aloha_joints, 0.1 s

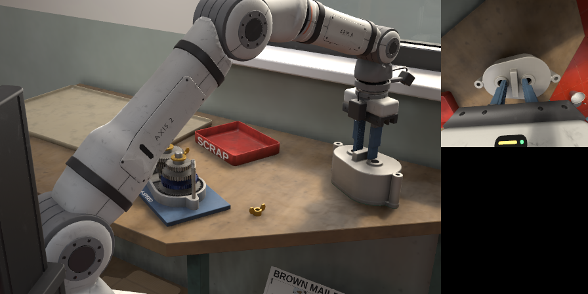R joints 42 44 65 0 71 8, 558 -443 90, 0 0 -100, -76 -65 0, 32. Torso joints 342. Camera -571 -336 573, 90 16 -40, 18 -98 0
[0.726, 0.760, 1.138, -0.002, 1.239, 0.143, 0.30, 0.342]

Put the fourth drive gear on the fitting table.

[0.726, 0.757, 1.131, -0.002, 1.248, 0.143, 0.62, 0.342]
